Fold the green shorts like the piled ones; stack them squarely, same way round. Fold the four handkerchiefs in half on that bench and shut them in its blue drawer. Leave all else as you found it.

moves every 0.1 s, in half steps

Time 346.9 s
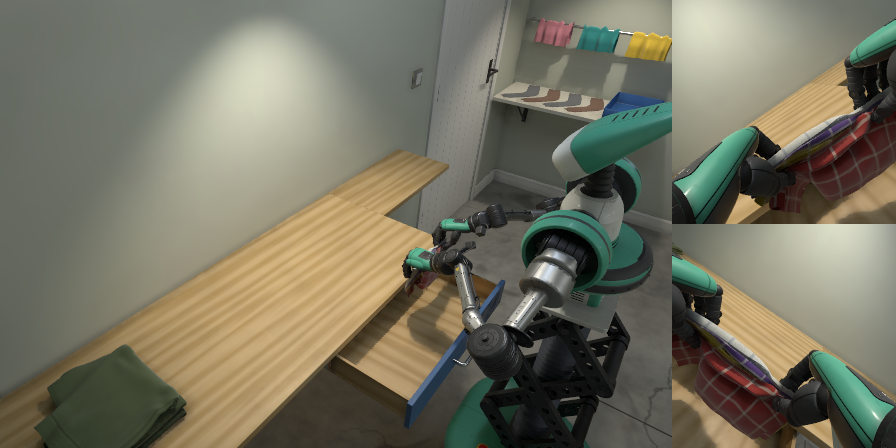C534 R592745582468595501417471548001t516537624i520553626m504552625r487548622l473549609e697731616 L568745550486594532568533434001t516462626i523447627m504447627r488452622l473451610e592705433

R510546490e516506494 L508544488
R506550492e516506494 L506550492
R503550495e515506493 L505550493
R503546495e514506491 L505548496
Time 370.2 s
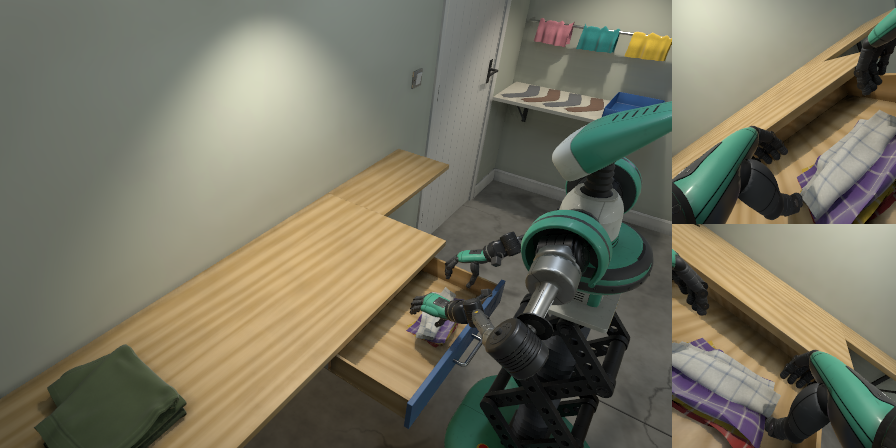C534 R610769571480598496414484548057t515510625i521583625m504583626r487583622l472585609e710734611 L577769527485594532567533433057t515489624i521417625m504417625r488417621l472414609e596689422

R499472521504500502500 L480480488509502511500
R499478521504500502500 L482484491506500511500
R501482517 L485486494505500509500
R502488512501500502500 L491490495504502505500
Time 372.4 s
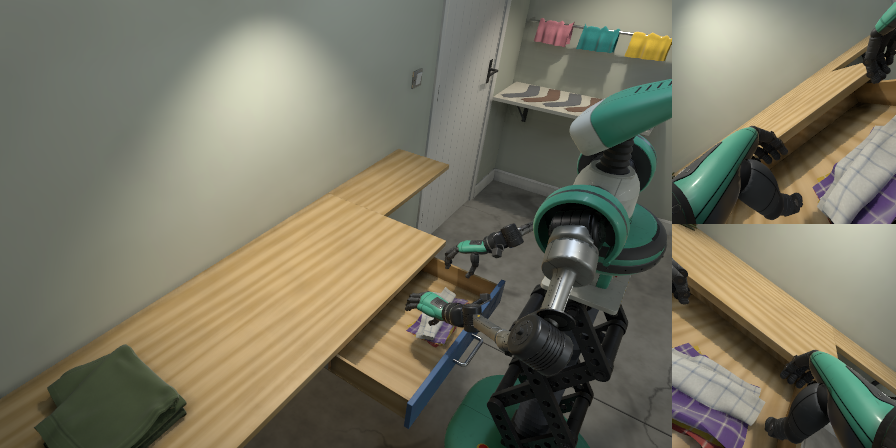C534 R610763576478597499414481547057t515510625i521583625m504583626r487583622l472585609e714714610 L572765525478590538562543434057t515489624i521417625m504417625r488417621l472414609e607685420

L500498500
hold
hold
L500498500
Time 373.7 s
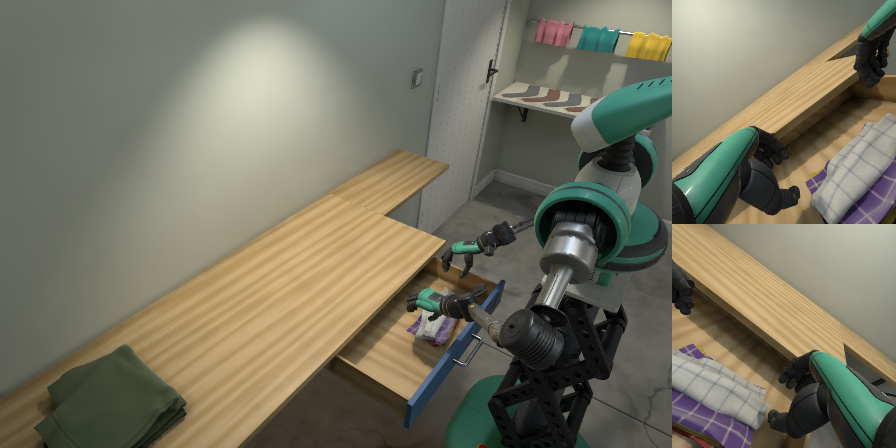C534 R605764574485599494413490548037t515521625i521573625m504573626r487574622l473576609e708715608 L574766528488595528567529431040t515480625i521425625m504426625r488427621l472424609e602685424

R481508492493498488500t499500500 L506504513483498483500t500498500i500502500m500502500
R482510494493498488500 L506508513486500483500t500491499i500506499
R482510494493500488500 L503510513486500483500t500502500i500501500
R485512494493500488500e471496496 L502512512484498484500t500503500
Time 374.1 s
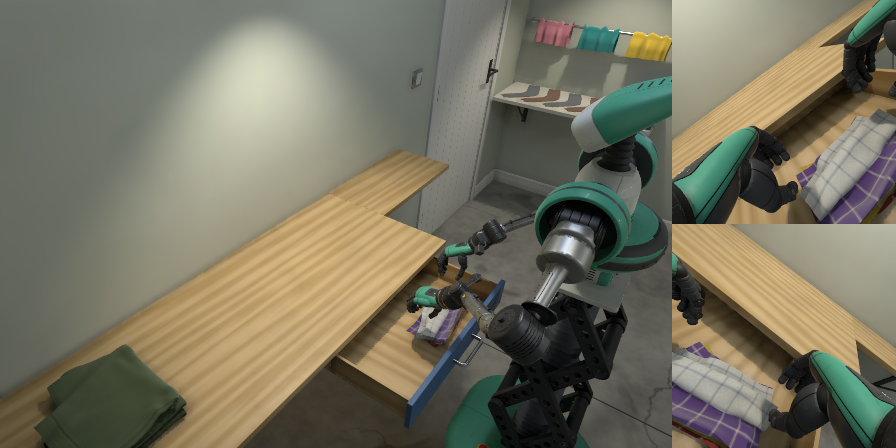C534 R602767572494599489412500548037t515521625i521573625m504572626r487573622l473575609e702715607 L575768531500598518570513429031t515474624i521429625m504428625r488427621l472424609e598686428

R486512496493500488500 L503512510483498483500
R487514497493500488500 L503512510483500483500i500499500
R490516498493498488500 L502514509483500483500
R492516499494498489500 L501516507484498484500
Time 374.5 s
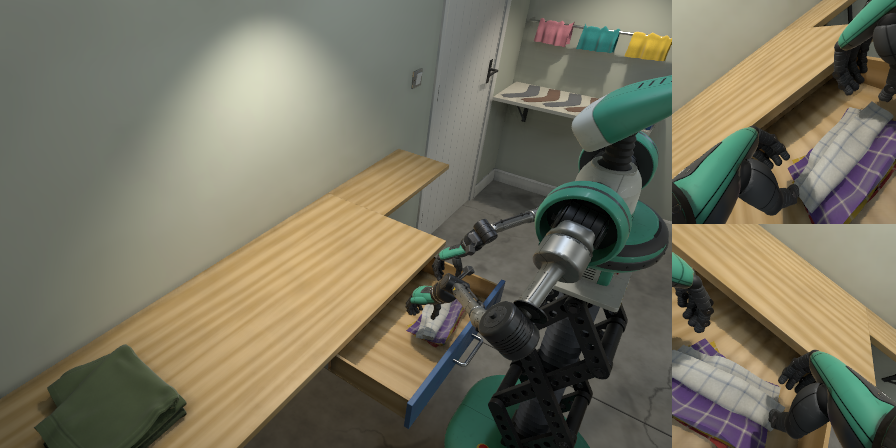C534 R600770572503599484412511547037t515521625i521573625m504572626r487573622l473575609e697715606 L576771532512599506570496429036t515479624i521428625m504428625r488427621l472424609e595689433

R494518499494500489500 L499516506484498484500
R494518499494500489500 L498518504486500486500
R496518501494500489500 L498518504489500486500
R497524500494498489500 L501526502490500488500
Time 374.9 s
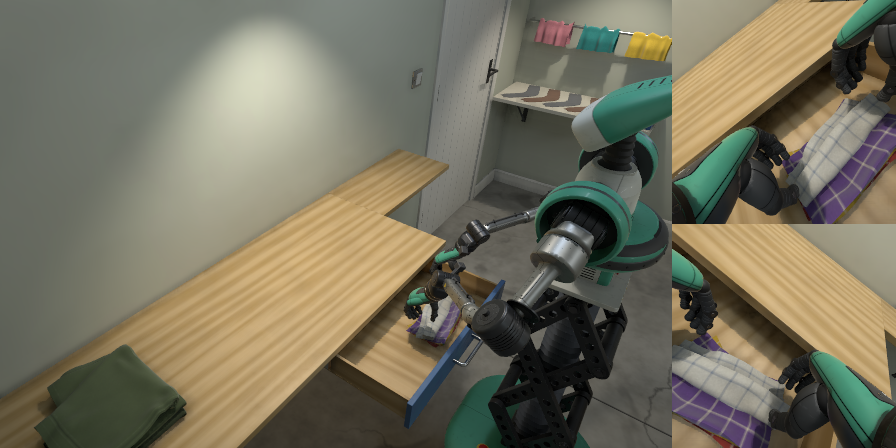C534 R599774571511597479414519546037t515521625i521573625m504572626r487573622l473575609e693715605 L577775533522597496569481431036t515479624i521428625m504428625r488427621l472424609e593692438

R500530500494498489500 L503530500490502490500
R501532502495498491500 L503530500492502494500
R498530501496500493500 L500528500495500494500
R500524500496500495500 L502524499496500495500
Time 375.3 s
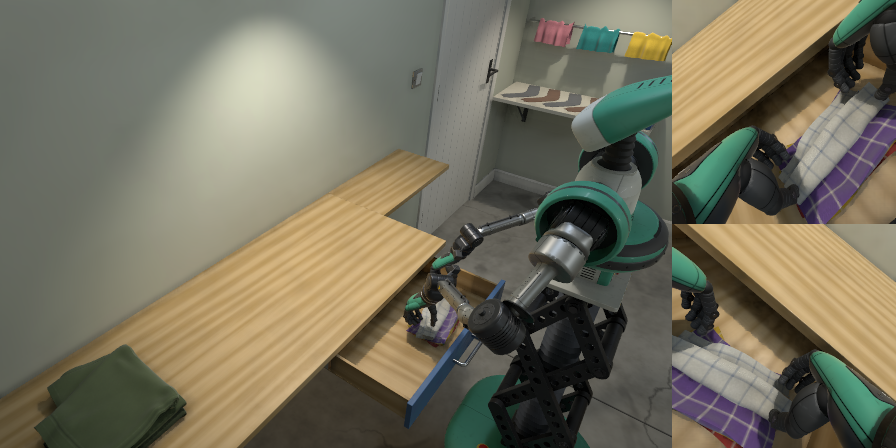C534 R599780571518595476415527544037t515521625i521573625m504572626r487573622l473575609e691715603 L577781533528595490567473431036t515479624i521428625m504428625r488427621l472424609e593696442

R500516500497500497500 L502518499e495502509
R500508500 Le495500507
L498500501500500500500
hold
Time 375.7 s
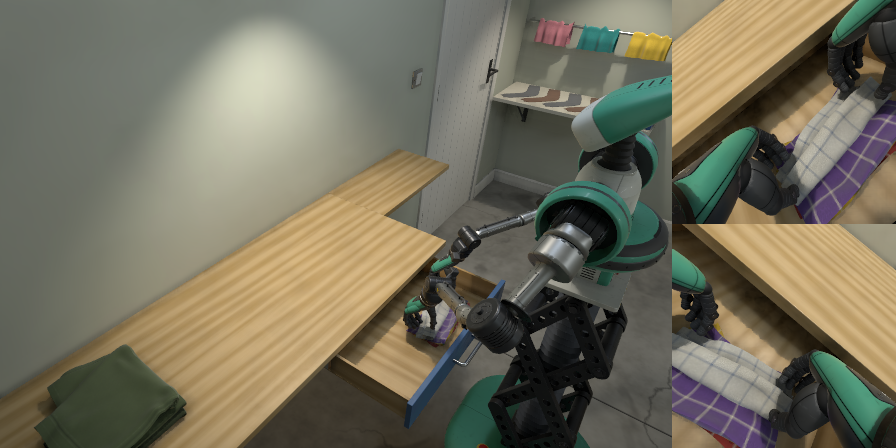C534 R599782571519595475415529544037t515521625i521573625m504572626r487573622l473575609e690716602 L577783533529595489567471432036t515479624i521428625m504428625r488427621l472424609e592696444

L500500500
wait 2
R502500499 L502500499
R503502497499500498500 L504500499499500498500
R506504498499498496500 L506500498497502497500
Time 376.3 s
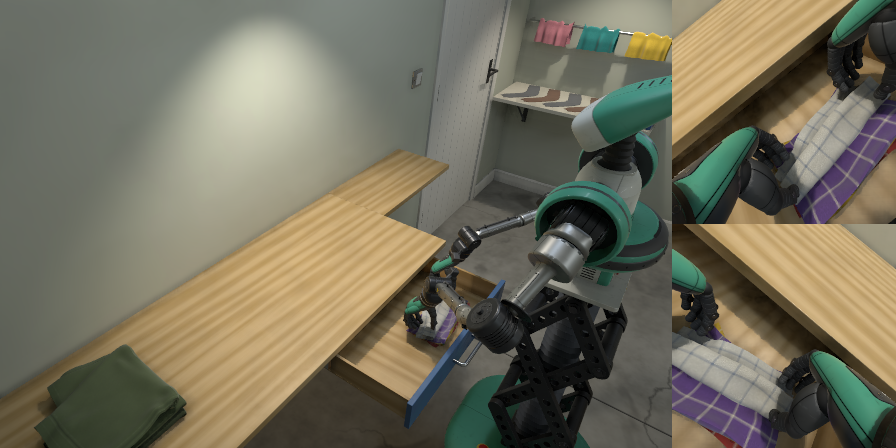C534 R599783571520595474415530544037t515521625i521573625m504572626r487573622l473575609e690716602 L578783533530595489567470432036t515479624i521428625m504428625r488427621l472424609e592696444

R507504496499498496500 L506502498497502497500
R508504494499500496500 L507502496497500497500
R511502491497500497500 L510500497497500497500
R511500491497500497500 L512500495497500497500
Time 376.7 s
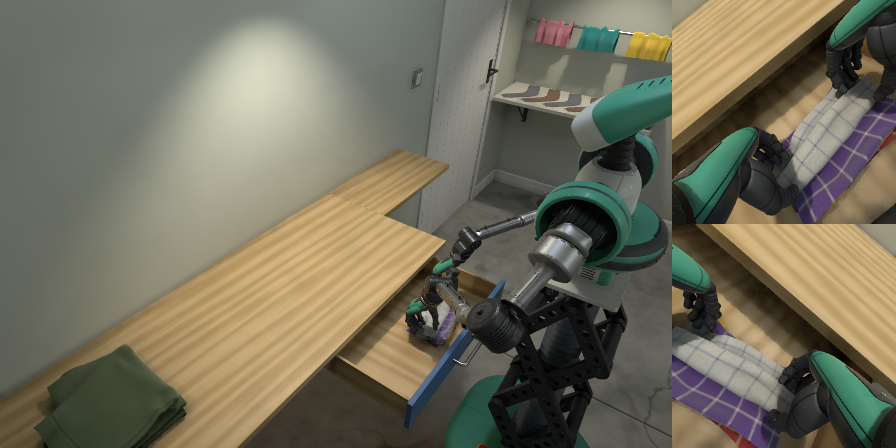C534 R601783570522594474416532543037t515521625i521573625m504572626r487573622l473575609e690716602 L580784532532594487566468432036t515479624i521428625m504428625r488427621l472424609e592696444

R512500493 L511500494
R511498491499500498500 L512498493499500498500
R511498491499498498500 L512498493499502498500
R509498492 L511498494
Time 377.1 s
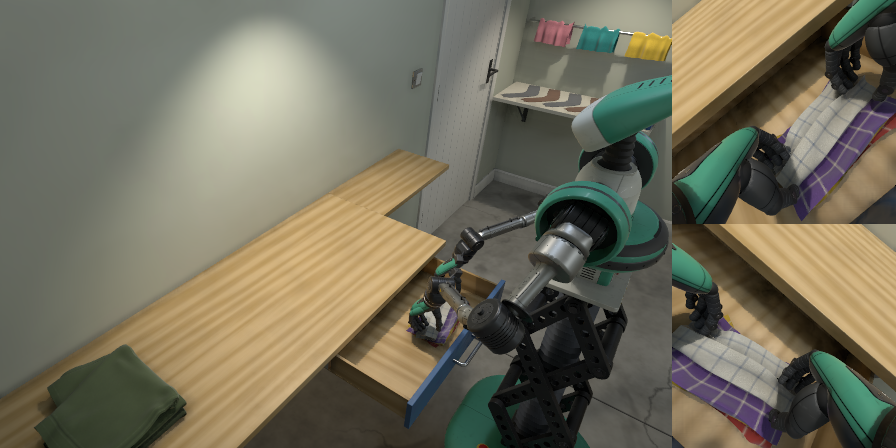C534 R603783568524593473416534542037t515521625i521573625m504572626r487573622l473575609e691716602 L582784531533593486565466432036t515479624i521428625m504428625r488427621l472424609e593696443

R509498495499500498500 L508498494497500500500
R507498496 L506498495
R505498496499500498500 L506498498499500498500
R503498497
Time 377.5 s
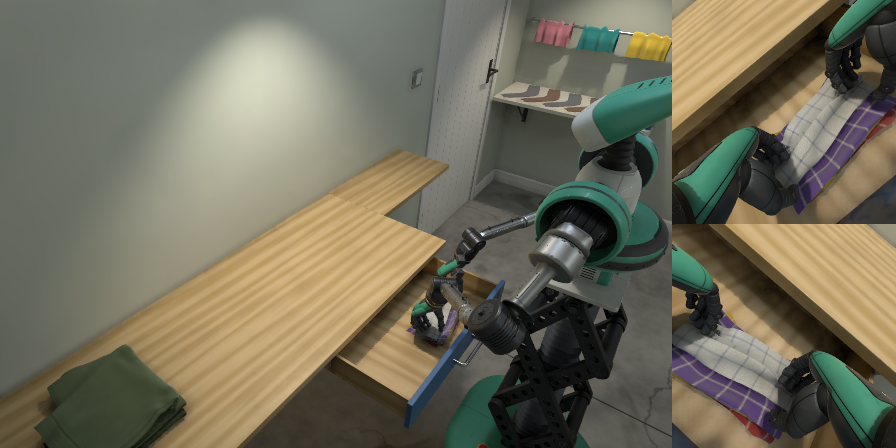C534 R605783567525593472416535542037t515521625i521573625m504572626r487573622l473575609e692716602 L584783530534593484565465432036t515479624i521428625m504428625r488427621l472424609e593695442

hold
L499500498
hold
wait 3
R502500499 L503498500
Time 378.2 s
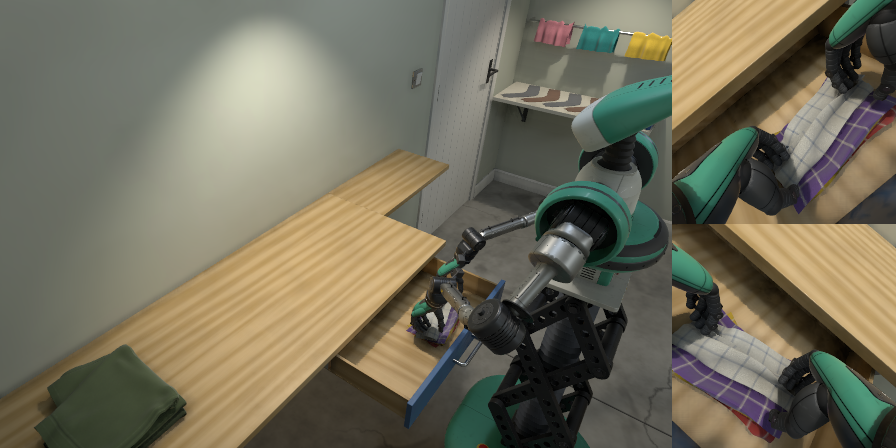C534 R605783567525593472416535542037t515521625i521573625m504572626r487573622l473575609e692716602 L583783529534593484565465432036t515479624i521428625m504428625r488427621l472424609e593695442

R503500497 L504498499
R507500496 L505500496
R509500495 L506500495499500498500
R509498492500500497500e501496504 L509498492
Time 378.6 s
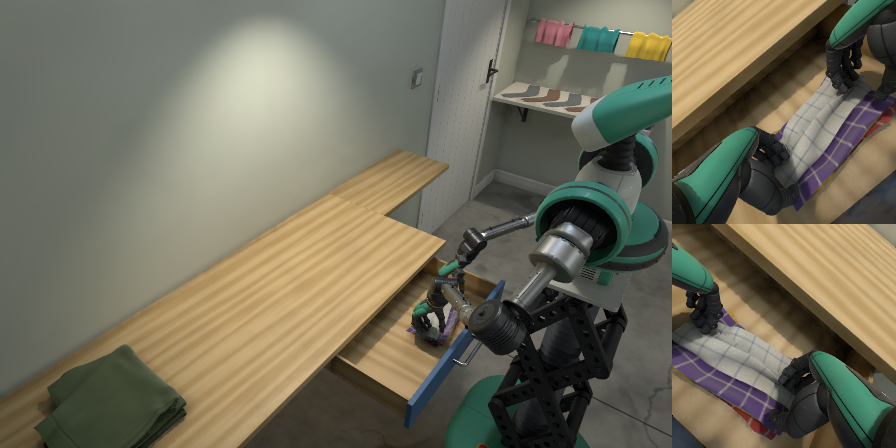C534 R606783566525593472416535542037t515521625i521573625m504572626r487573622l473575609e693717602 L584783529534593484565465432036t515479624i521428625m504428625r488427621l472424609e593695442

R509498492 L511498494
R509498492 L511498494
R511500491 L512500493499500498500
R511500491 L511498491
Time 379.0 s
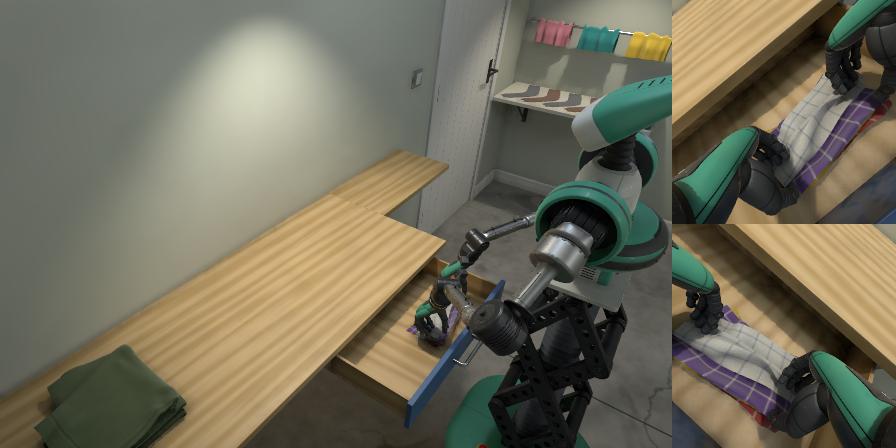C534 R608783565526593472417536542037t515521625i521573625m504572626r487573622l473575609e694716602 L587783527535592484564464432036t515479624i521428625m504428625r488427621l472424609e593694441

R509500492499500498500 L509498492
R509498492 L508498494
R508498494 L507500496
R507500496 L507500496
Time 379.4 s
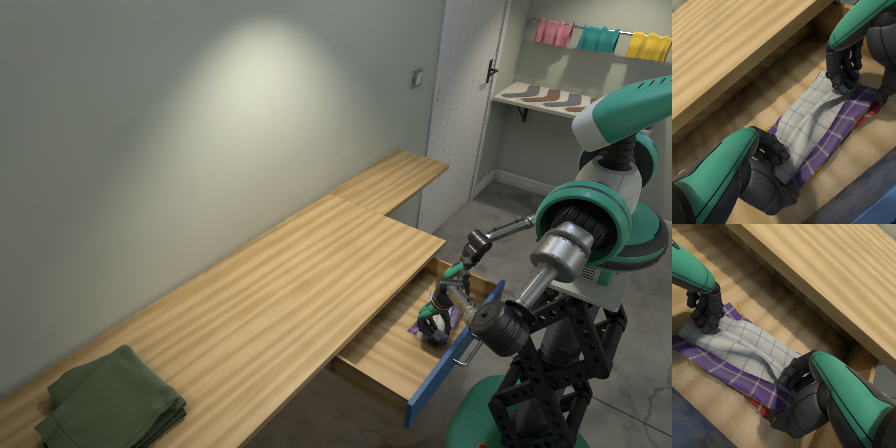C534 R610783563526592472417537542037t515521625i521573625m504572626r487573622l473575609e695717602 L588783526535592483564464433036t515479624i521428625m504428625r488427621l472424609e594694439

R504500499 L506500498499500498500
hold
hold
hold
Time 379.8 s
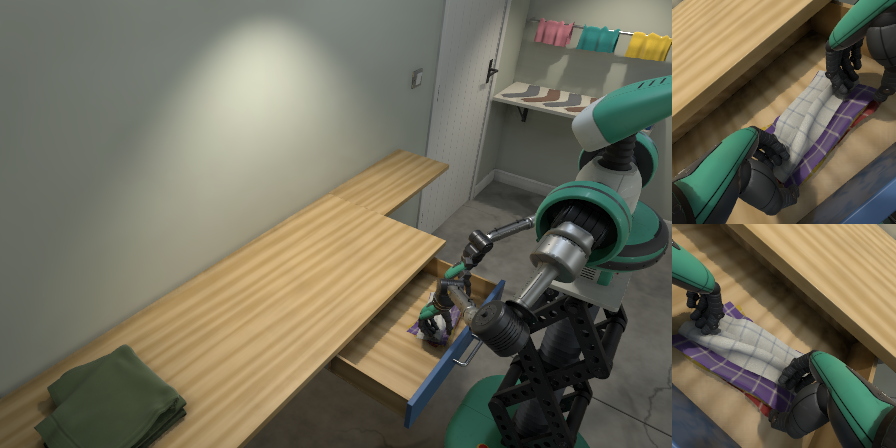C534 R610783563526592472417537542037t515521625i521573625m504572626r487573622l473575609e695717602 L589783526535592483564463433036t515479624i521428625m504428625r488427621l472424609e594694439

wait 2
R500498500t500501500i500499500m500499500r500498500l500499500 L500498500l500501500
R502494499501500502500t500505500i500495500m500494500r500494500l500495500 L502494499501500502500t500495500i500505500m500504500r500505500l500506500
R502488499503500503500t500506500 L500488497504500505500
R503480497502500506500t500505500i500495500m500494500r500495500l500495500 L502482496505500506500i500505500m500504500r500505500l500506500
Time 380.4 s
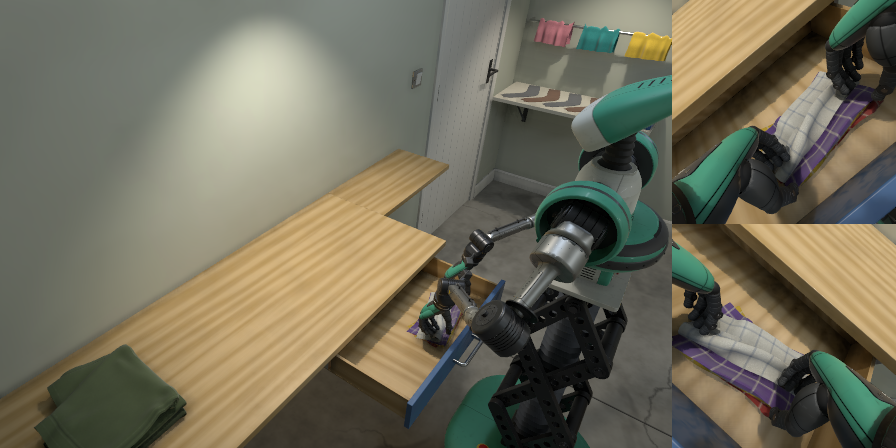C534 R610781563525593472416535542029t515524625i521569625m504568626r487568622l473571609e696717602 L589782526534593484565464432029t515475624i521431625m504431625r488431621l472429609e594693438

R503476497504502507500t500501500i500499500m500499500l500496500 L503478497508500506500t500496500i500504500m500504500r500504500
R502480499506502511500t501508498i500495499m500497499 L502480499510498510500t500499500i500501500m500500501r500505500l500504500
R500488500507502512500t500502500i500498500m500499500 L500486500512498511500t501490498i500506499m500502500r500505500l500504500
R494494505508502516500t501507498i500497499m500497499 L498492504510498512500t500501500i500501500m500501500r500501500l500501500
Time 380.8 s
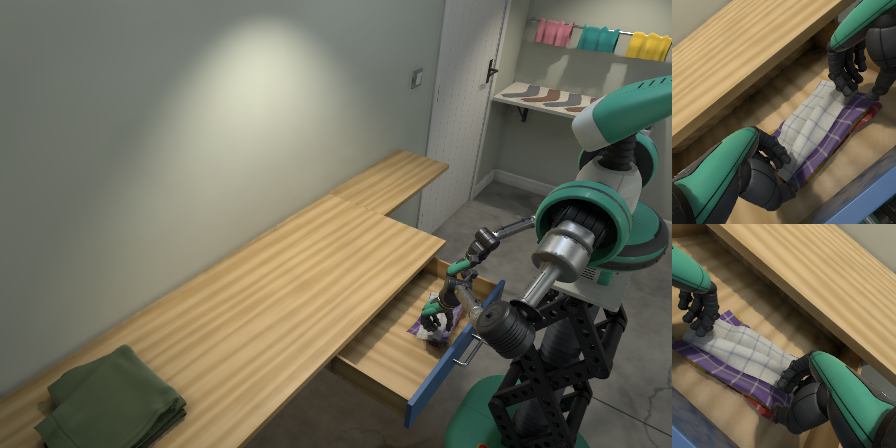C534 R611778563519595475415529544020t515530624i521565625m504565625r487566622l473568609e699717603 L589778525529595490567472431024t515472624i521434625m504433625r488436622l472433609e595690435

R488494507508502516500t501514496i500493498m500496498 L496496508511498514500t500491498i500506499m500504499r500503500l500504500
R482496512508502516500t500499500i500500501m500501500 L493496514513498513500t499503501i500498500m500501500r500498500l500498500
R477498516508502516500t499494502i500502501m500502501 L491498515513498513500
R476498518509502514500 L488498517513498513500r500497500
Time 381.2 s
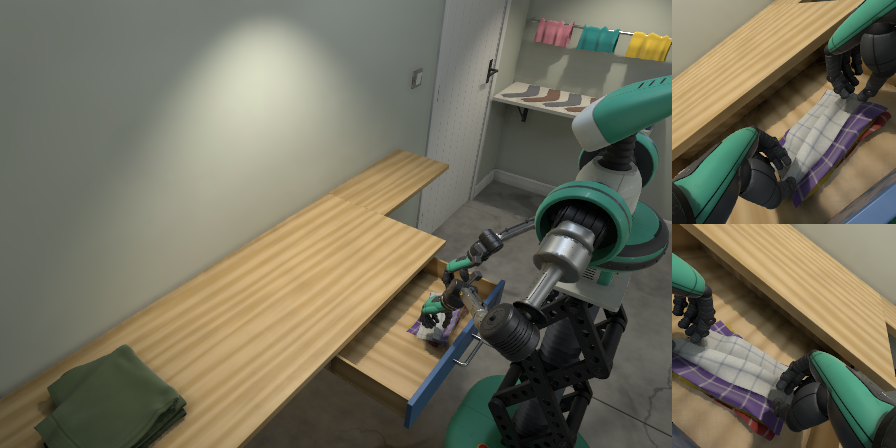C534 R607777565508598481413516547012t516535622i521562625m504563624r487566622l473568609e700717603 L588777528520598498570484430017t515468624i521437625m504436625r488437622l472435609e596690433

R476498518507502512500 L490498516512498511500
R479498515506502511500 L491498515509498508500
R483500511504502507500 L493500511505498506500
hold
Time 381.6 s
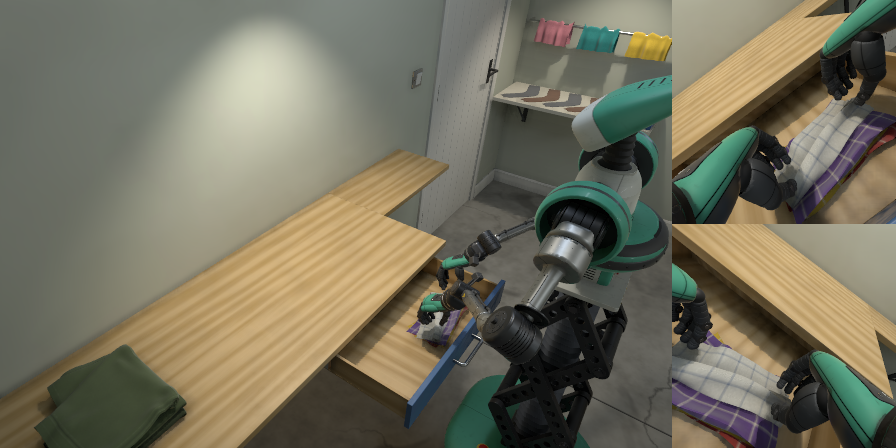C534 R602777568500599486413507548020t515529624i521564625m504564625r487566622l473568609e700717603 L585777531513599506572494430021t515471624i521435625m504435625r488435622l472433609e598692433

R497500503501500502500
hold
hold
R500502500 L500502503500498500500
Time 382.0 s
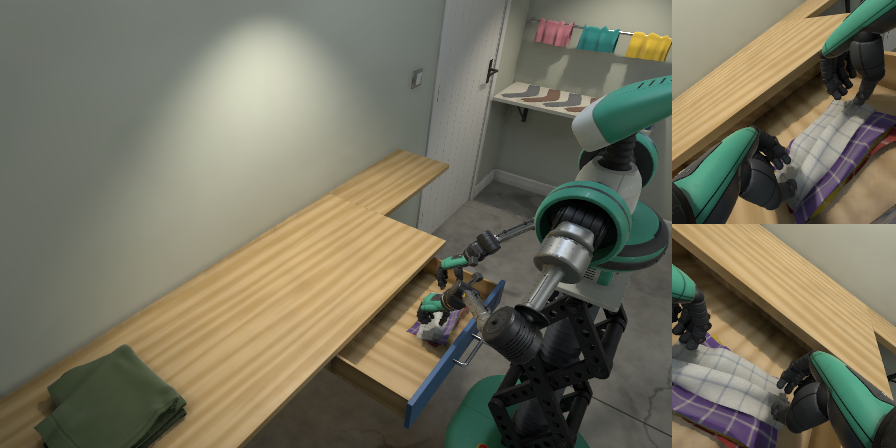C534 R601777569499599486413506548020t515529624i521564625m504564625r487566622l473568609e700717603 L585777531512599506572495431021t515471624i521435625m504435625r488435622l472433609e598693433

R498506501 L501506504500496500500
R497512503500498503500e498498507 L501510507501494502500
R495514504501496504500e498496507 L501512507503492500500
R497518505503496503500 L502516506503488500500
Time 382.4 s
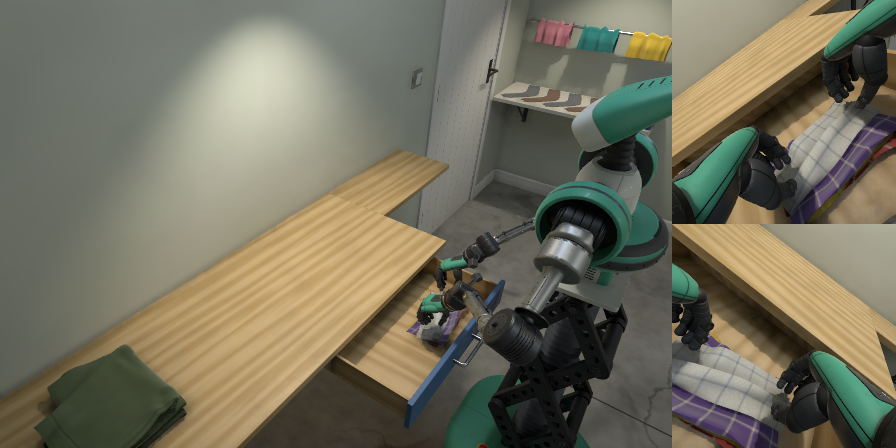C534 R601779569498599486412505548020t515529624i521564625m504564625r487566622l473568609e699717603 L585779533512599507574496433021t515471624i521435625m504435625r488435622l472433609e599695434

R495518504501496502500 L501518504501486502500
R498522501501496502500 L501522504501490502500
R500522500500496503500 L500520503501494502500
R500520500 L500518500500496500500
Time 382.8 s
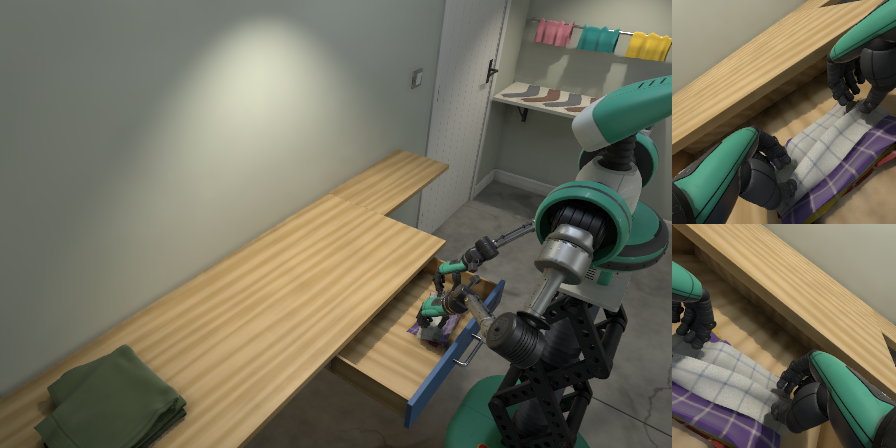C534 R600784570496599487411503545020t515529624i521564625m504564625r487566622l473568609e699717603 L585784534511599509579497439021t515471624i521435625m504435625r488435622l472433609e602699436

R501518502500500500500 L500516500
R500514500 L500514500
R500510500 L500508500
L500504500
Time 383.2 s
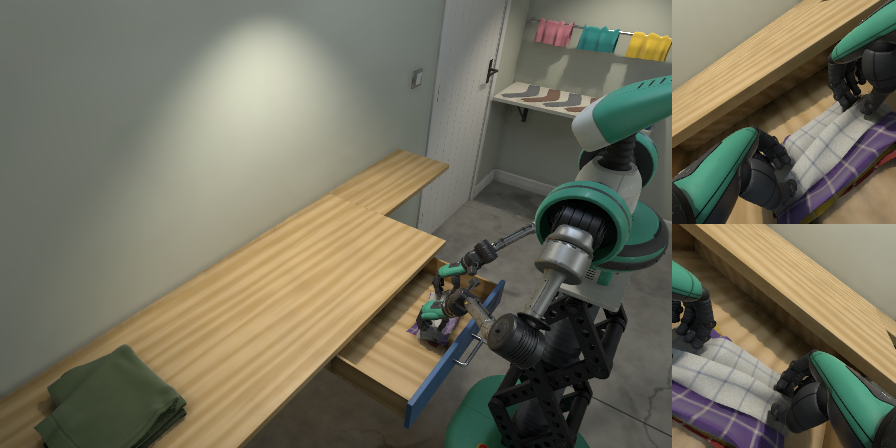C534 R600787570496599487411503545020t515529624i521564625m504564625r487566622l473568609e699717602 L585786534511599509580497440021t515471624i521435625m504435625r488435622l472433609e603701437

hold
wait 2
R500500500
R500502500 L500500500
L500502500
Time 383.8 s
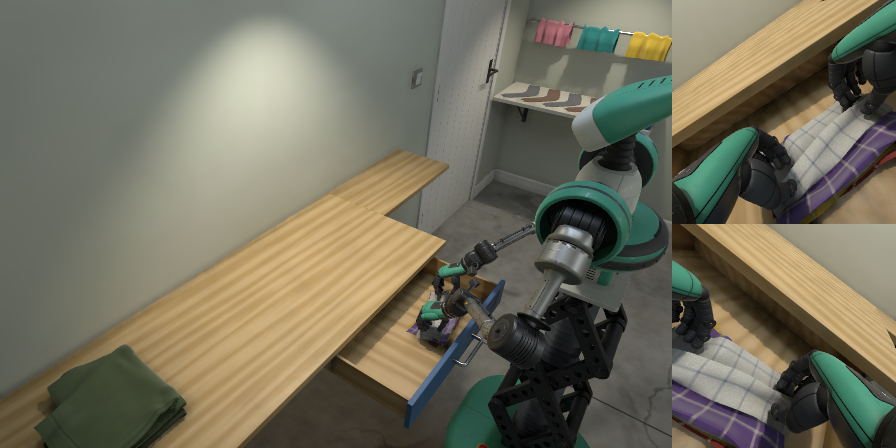C534 R600787570496599487411503545020t515529624i521564625m504564625r487566622l473568609e699718602 L585787534511599509580497440021t515471624i521435625m504435625r488435622l472433609e603701437

R502502499
R500502497 L503502500
R499504498 L503502500
L500502500
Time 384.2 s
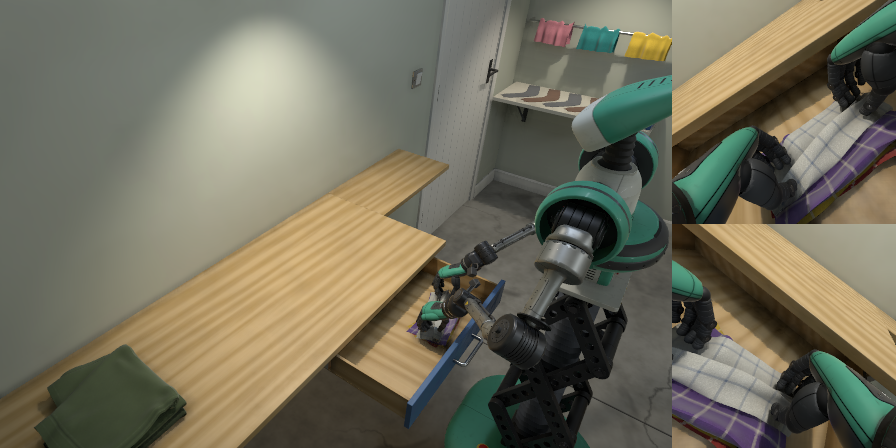C534 R600788570496599487411503545020t515529624i521564625m504564625r487566622l473568609e699718601 L585787534511599509580497440021t515471624i521435625m504435625r488435622l472433609e604701437

hold
L500500500
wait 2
L500500500
R500502500 L500502500
hold
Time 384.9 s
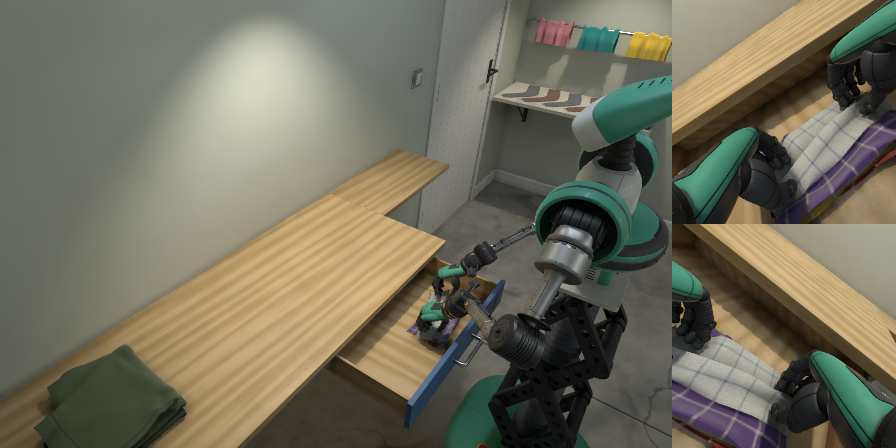C534 R600788570496599487411503545020t515529624i521564625m504564625r487566622l473568609e699718601 L585788534511599509580497440021t515471624i521435625m504435625r488435622l472433609e604701437

R502504499 L500502500
L500502500
R500504500 L501502502
L500502500
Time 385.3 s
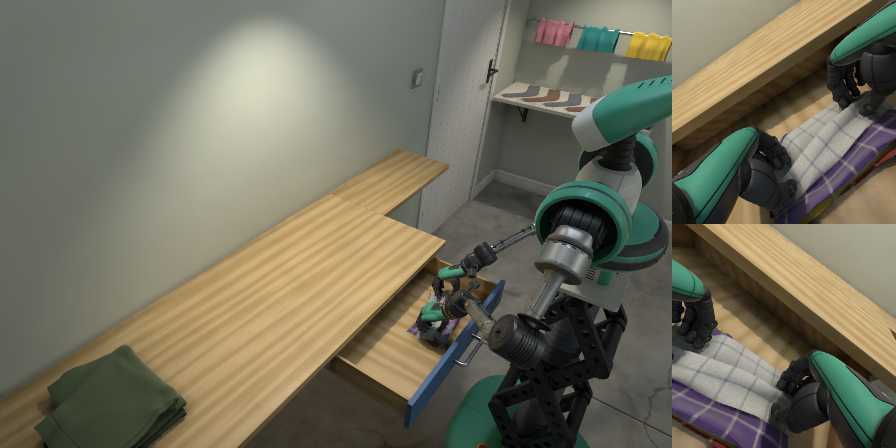C534 R600789570496599487411503545020t515529624i521564625m504564625r487566622l473568609e699718601 L585788534511599509580497440021t515471624i521435625m504435625r488435622l472433609e604702437

R500500500 L500502500
hold
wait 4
R500502500 L500500500
L500502500
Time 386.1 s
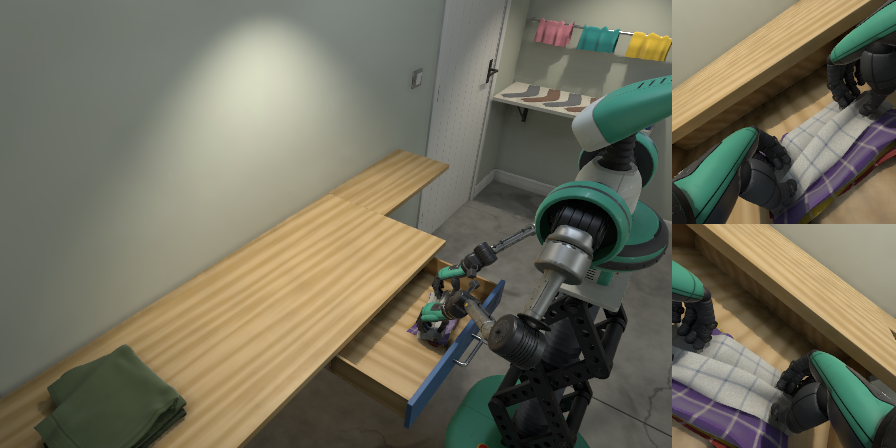C534 R600789570496599487411503545020t515529624i521564625m504564625r487566622l473568609e699718601 L585788534511599509580497440021t515471624i521435625m504435625r488435622l472433609e604702438

R500504500
L500502500
R500502500 L500502500
R499502498 L501502502
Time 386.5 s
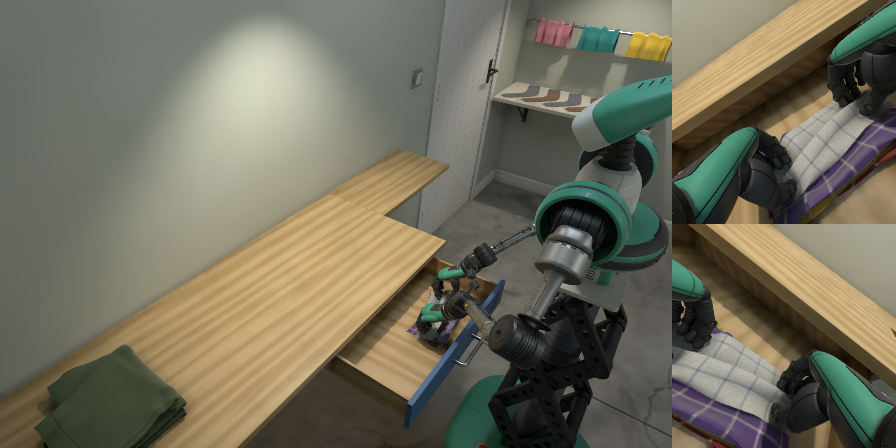C534 R600790570496599487411503545020t515529624i521564625m504564625r487566622l473568609e699718601 L585789534511599509580497440021t515471624i521435625m504435625r488435622l472433609e604702438

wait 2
L500500500
hold
Rt500505500i500496500m500495500r500494500l500495500 Lt500495500i500504500m500505500r500505500l500505500
hold
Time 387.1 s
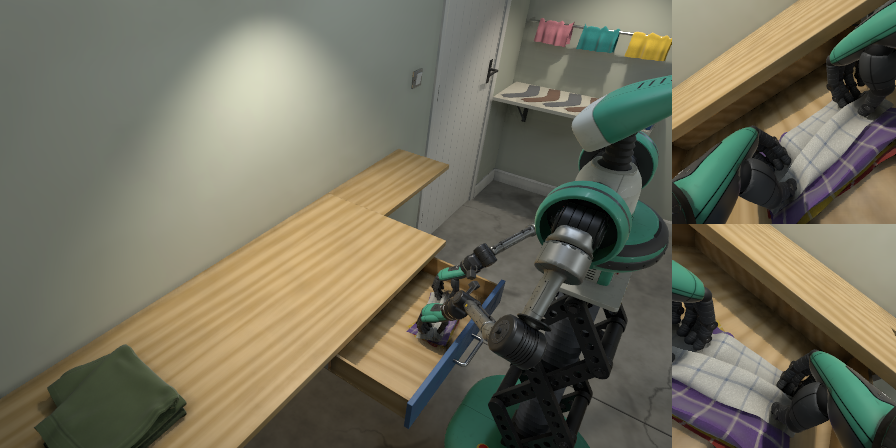C534 R600790569496599487411503545018t515530624i521564625m504564625r487564622l473566609e698718600 L585789534511599509580497440020t515470624i521436625m504436625r488436622l472434609e604702438

Rt500505500i500495500m500495500r500494499l500495500 Lt500495500m500505500r500505500l501505500
Rt500505500i500495500m500495500r500494499l500495500 Lt500495500i500504500m500505500r500505500l501505500
Rt500505500i500495500m500495500r500494500l500495500 Lm500505500r500505500l500505500
Rt500505500i500495500m500495500l500495500 Lt500496500i500504500m500505500r500505500l500504500
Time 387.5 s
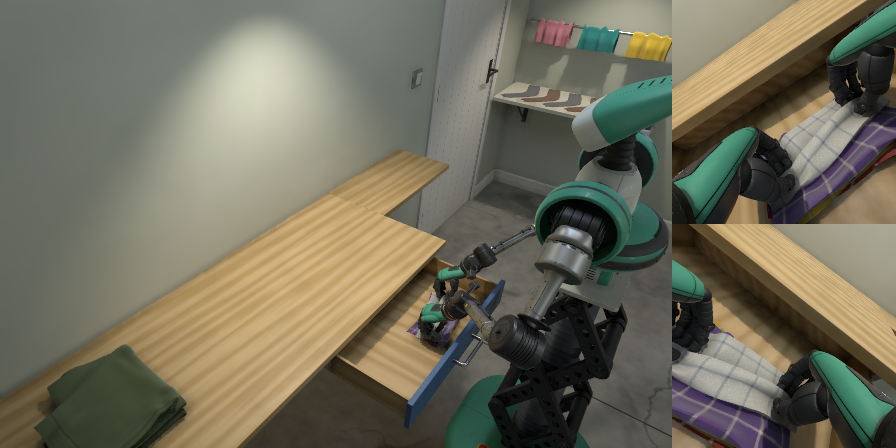C534 R600790570496599487411503545004t515537625i521556625m504556626r487555622l472558609e698718600 L585789534511599509580497440006t515464624i521441625m504444625r488444622l472442609e604702438

Rt500505500i500495500m500494500r500495500l500495500 Lt500495500i500504500m500505500r500505500l500505500
Rt500505500i500495500m500494500r500494500l500495500 Lt500495500i500504500m500505500r500505500l500505500
Rt500506500i500494500m500494500r500494500l500495500 Lt500495500i500504500m500506500r500505500l500505500
Rt500507499i500493499m500494499r501495500l500495500 Lt500494499i500505500m500506499r500505500l500505500
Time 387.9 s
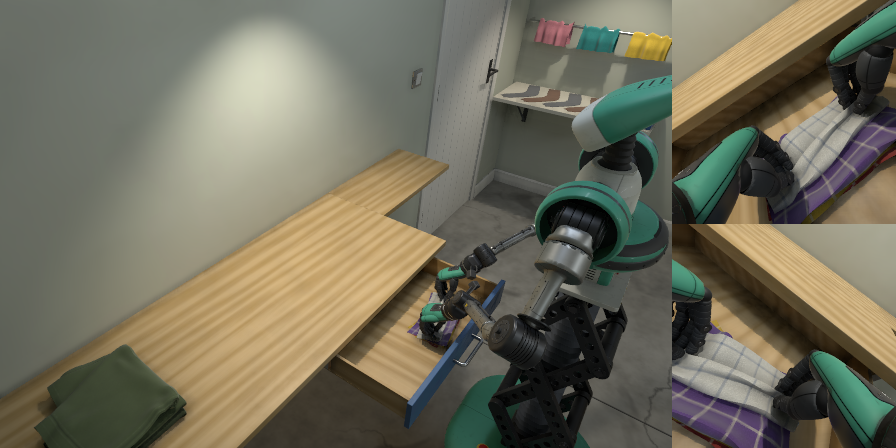C534 R600790570496599487411503545000t515539626i521553626m504551627r487549622l472552609e698718600 L585789534511599509580497440000t515459625i521446625m504449626r488450622l472448609e604702438

Rt500507498i500495498m500496498l500496500 Lt500494500i500505500m500505499r500504500l500504500
Rt501515495i499492497m500494497 Li500506499
Rt501521492i498488495m501494496 Lt500494499i500507498
Rt501522492i498487495m501494497 Lt500490497i499507498m501505498
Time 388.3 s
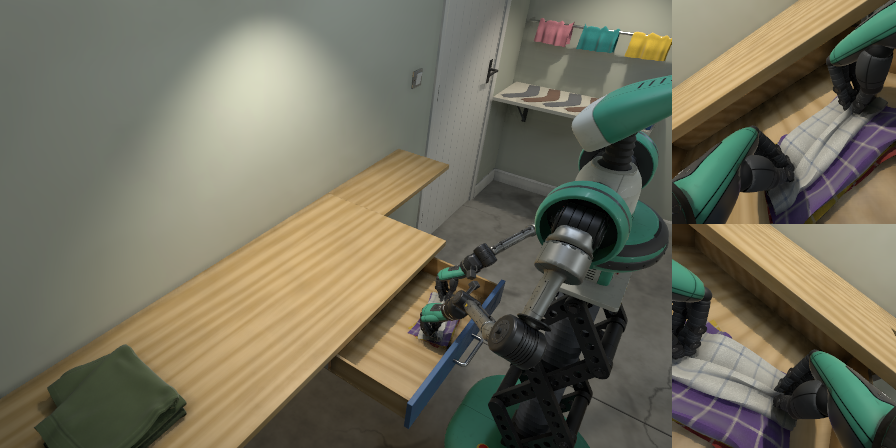C534 R600790570496599487411503545000t515540625i521553626m504549626r488547622l472549609e698718600 L585789534511599509580497440000t515458626i521449626m504451626r488453622l472451609e604702438

Lt501484494i499509497m501506497
Lt502479492i499512496m501506497
Li499513495
L498500501
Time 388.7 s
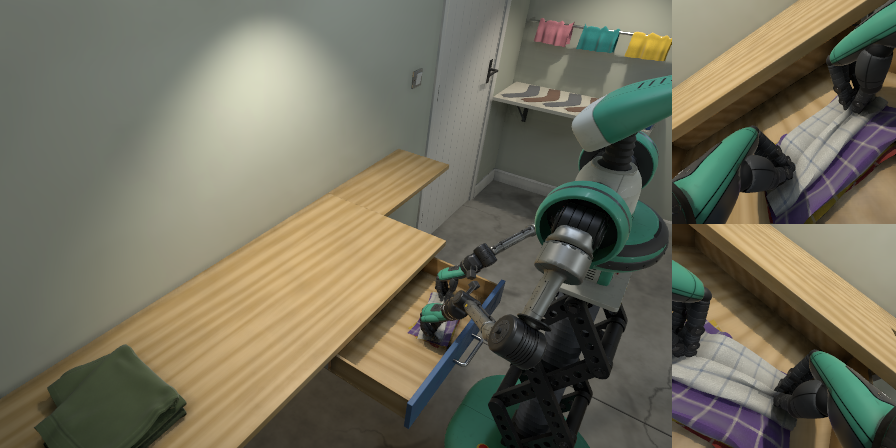C534 R600790570496599487411503545000t515541626i521553626m504549626r488547622l472549609e698718600 L585789534511599509580497440000t515454625i523449626m505453625r488453622l472451609e604702438

R498498501 Lt502481493
hold
hold
L498500501
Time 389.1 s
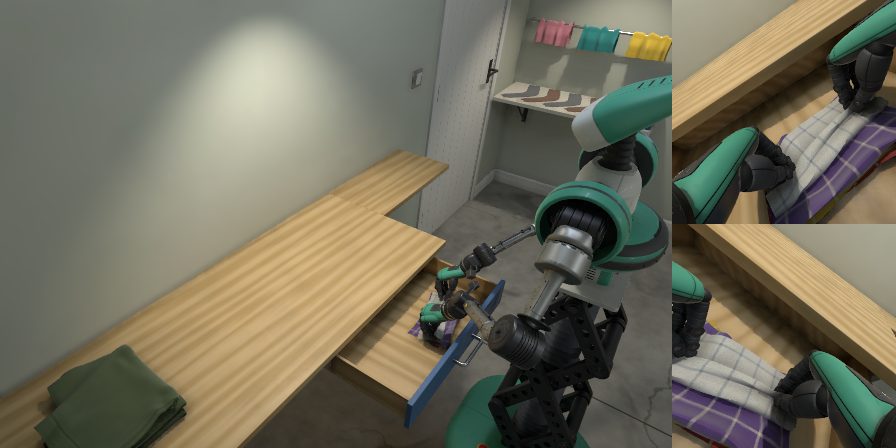C534 R600790570496599487411503545000t515541626i521553626m504549626r488547622l472549609e698718600 L585789534511599509580497440000t515454625i523449626m505453625r488453622l472451609e604702438

hold
hold
R497500500
hold
R500498500
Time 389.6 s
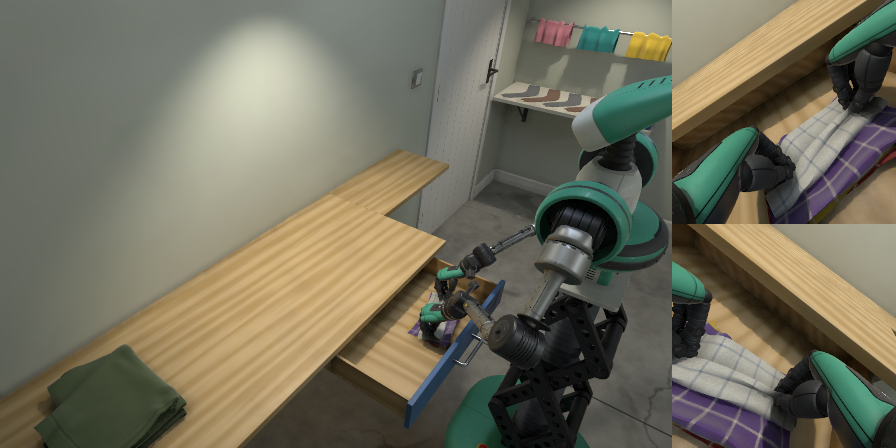C534 R599790570496599487411503545000t515541626i521553626m504549626r488547622l472549609e698718600 L585789534511599509580497440000t515454625i523449626m505453625r488453622l472451609e604703438

hold
hold
hold
R500498500 L502498499
R502494499 L502494499
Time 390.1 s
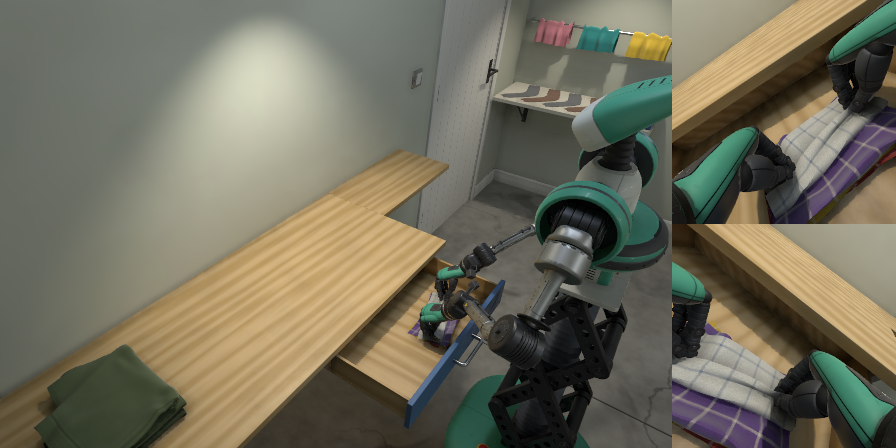C534 R600789570496599487411503545000t515541626i521553626m504549626r488547622l472549609e698718600 L585789534511599509580497440000t515454625i523449626m505453625r488453622l472451609e604702438

R503490497 L502490499
R505488496 L503488497
R505484496 L505486496
R505482496 L505484496
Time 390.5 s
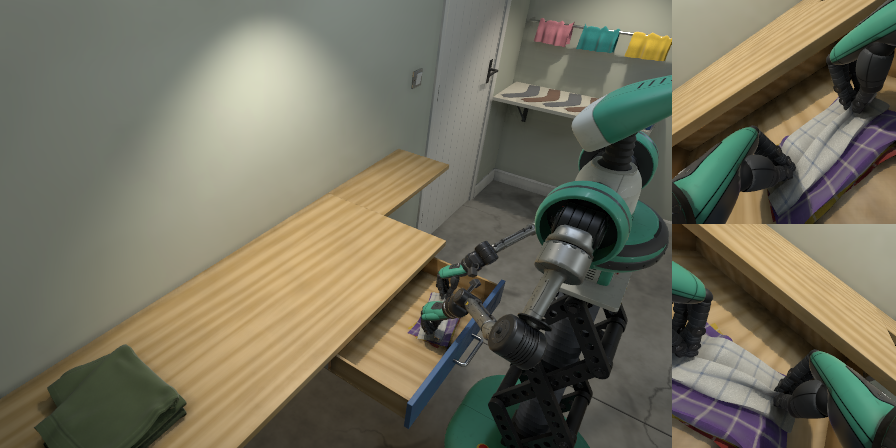C534 R600787569496599487411502545000t515541626i521553626m504549626r488547622l472549609e699718601 L586787534511599509580497440000t515454625i523449626m505453625r488453622l472451609e604701437

R505480496 L505482496
R505482496 L505484496
R505484496 L505484496
R505486496 L503486497t500503499i498501499m499496500r500496500l500496500
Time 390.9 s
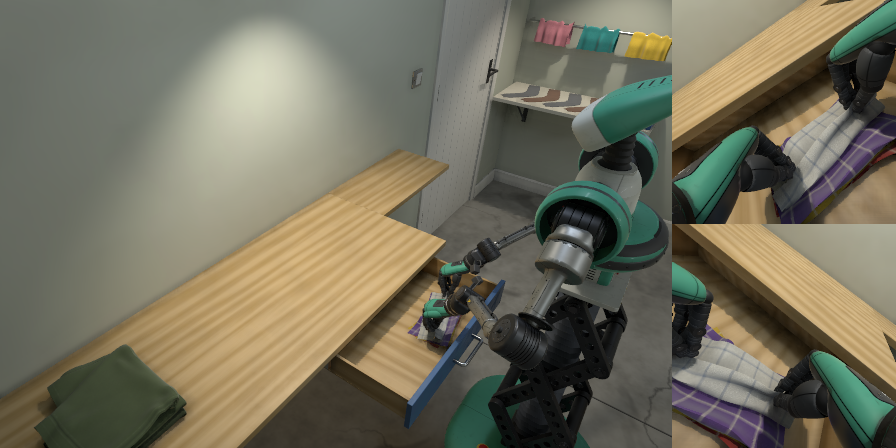C534 R601783568496599487411502545000t515541626i521553626m504549626r488547622l472549609e700718602 L587783533511599509580497440000t515454625i523449626m505453625r488453622l472451609e603699435

R503488497 L503488497t499503499
R502492499 L502492499t499503499i499501499
Lt499498498i499503499l500499500
Lt500495498m499500500
R500498500 Li499503499m500501500
